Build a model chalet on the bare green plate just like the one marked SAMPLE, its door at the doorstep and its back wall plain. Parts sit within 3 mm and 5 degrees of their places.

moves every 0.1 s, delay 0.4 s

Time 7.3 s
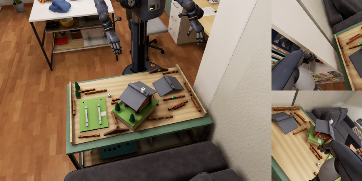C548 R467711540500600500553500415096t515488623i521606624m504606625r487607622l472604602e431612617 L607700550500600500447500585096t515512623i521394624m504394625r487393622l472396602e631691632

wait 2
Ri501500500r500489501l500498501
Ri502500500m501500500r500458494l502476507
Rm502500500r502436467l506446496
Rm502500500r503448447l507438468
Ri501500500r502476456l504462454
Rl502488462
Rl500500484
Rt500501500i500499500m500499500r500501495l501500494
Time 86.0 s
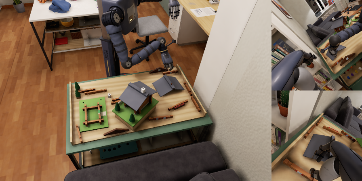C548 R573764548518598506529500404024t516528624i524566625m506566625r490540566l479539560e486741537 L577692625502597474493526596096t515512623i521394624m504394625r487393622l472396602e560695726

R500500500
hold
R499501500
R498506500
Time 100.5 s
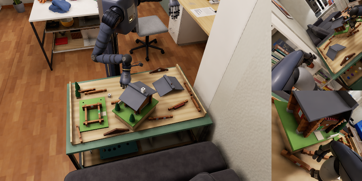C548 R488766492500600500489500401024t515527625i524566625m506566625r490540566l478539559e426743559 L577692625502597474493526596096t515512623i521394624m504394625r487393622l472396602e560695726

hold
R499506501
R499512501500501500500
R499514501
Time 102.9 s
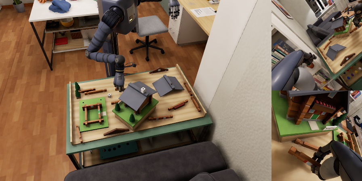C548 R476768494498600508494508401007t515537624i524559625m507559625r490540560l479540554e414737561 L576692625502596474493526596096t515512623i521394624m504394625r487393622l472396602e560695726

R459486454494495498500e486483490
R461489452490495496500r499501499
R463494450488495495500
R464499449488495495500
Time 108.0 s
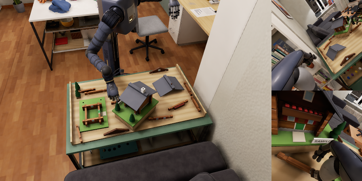C548 R472770473519598504522500402024t515527624i524567626m507566625r490540566l479539560e415737562 L577692625502597474493526596096t515512623i521394624m504394625r487393622l472396602e560695726

hold
hold
hold
R500506500
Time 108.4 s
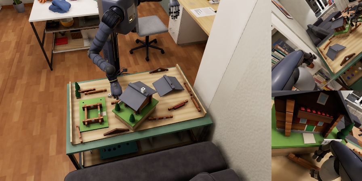C548 R476772476520598504522500402024t515527624i524567626m507566625r490540566l479539560e418739564 L577692625502596474493526596096t515512623i521394624m504394625r487393622l472396602e560695726

R499512499500499500500e497499500
R500515499e492495497
R500514499t500504500i500495500m500496500e489493495
R500511500t500505500i500494500m500495500e493495497
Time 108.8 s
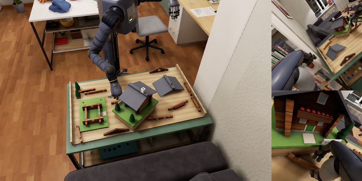C548 R476772475520598504522500402024t515527624i524567626m507566625r490540566l479539560e418739563 L577692625502597474493526596096t515512623i521394624m504394625r487393622l472396602e560695726

R500507501i500494500m500495500
R500503501t500504500i500494500m500495500
Rt500504500i500495500m500495500
Rt500504500m500495500
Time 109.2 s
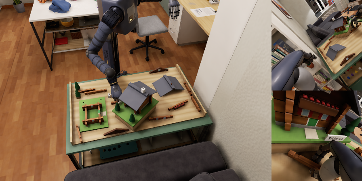C548 R476778475520598505523500403020t515529624i524564626m507564625r490540566l479539560e415737562 L576692625502597474493526596096t515512623i521394624m504394625r487393622l472396602e560695726

Rt500501499m499499499
R500499500t501507497i499495498m499497498r500500499l500500499
R500492500t501514495i498493497m499495497r500500497l500500497
R498484500t502517495i498492497m500493497
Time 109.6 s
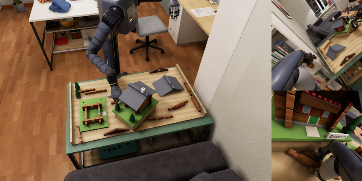C548 R476779475520598505523500403010t515533625i524558626m507559626r490540566l479539560e414737562 L577692625502596474493526596096t515512623i521394624m504394625r487393622l472396602e560695726

R491482500500501500500t502516495r500500497l501500497
R482483499501503500500i498491497m500493497r500500497l501501497
R468480498501511500500r500500497
R457477495501520501500r500500497l500500498
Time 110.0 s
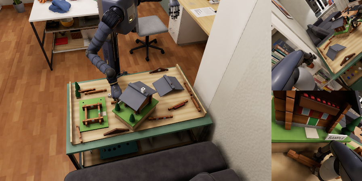C548 R476777475520598504523500403008t515535624i524557625m506558625r490540564l479539558e414737562 L577692625502597474493526596096t515512623i521394624m504394625r487393622l472396602e560695726

R452476490503527501500r500500497l500500498
R452477483505531501500
R456482476506533501500r500501497l500501498
R460486472505533500500
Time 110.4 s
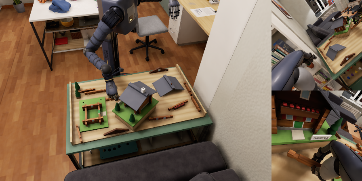C548 R466769475521598503511501401007t515535624i523557626m507558625r490540561l479540555e411734564 L576692625502597474493526596096t515512623i521394624m504394625r487393622l472396602e560695726

R463489470502533500500
R466492469500533501500r499501499l500501499
R468496470498532503500e515503471
R470499472496532504500e514501473
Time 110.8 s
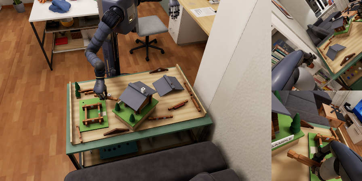C548 R446760467521598500466507406007t515535624i523557626m507558625r490540558l479540552e413736562 L577692625502596474493526596096t515512623i521394624m504394625r487393622l472396602e560695726

R471502474495532504500r500502499e516502474
R472505476496531505500e517501474
R475507480497527504500
R480508484498521503500
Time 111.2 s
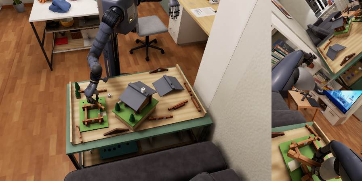C548 R431757454517598490427506432007t515535624i523557626m507558625r490541557l478542551e419738549 L577692625502596474493526596096t515512623i521394624m504394625r487393622l472396602e560695726

R485509489499515502500
R490508492499509502500
R495504496500504501500
R498501499
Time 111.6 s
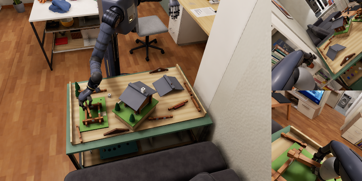C548 R419759444506598480405499468007t515535624i523557626m507558625r490543556l478542551e426738539 L577692625502596474493526596096t515512623i521394624m504394625r487393622l472396602e560695726

hold
hold
R501502500499503500500
R501504500498505500500
